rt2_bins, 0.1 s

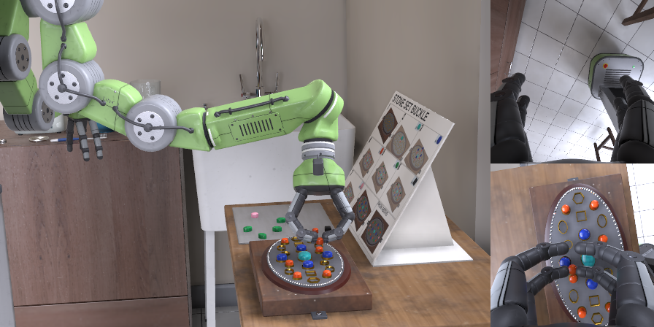R 390 -552 73, -23 -35 -91, -84 54 1, 6, tips 18 -11 130, 18 11 130, -18 12 131, -18 -12 131. L 277 426 87, 0 0 -100, 0 -100 0, 126, tips 18 74 147, 18 -74 147, -18 -74 147, -18 74 147. Base. Camera -367 -1688 541, 46 86 -23, 87 -48 -4

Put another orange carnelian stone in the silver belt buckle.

0 126 122 125 128 128 128 243 128 128 128 128 128 128 128 128 128 128 128 128 128 128 128 128 128 128 0 128 128 128 128 128 128 128 128 128 128 128 128 128 128 128
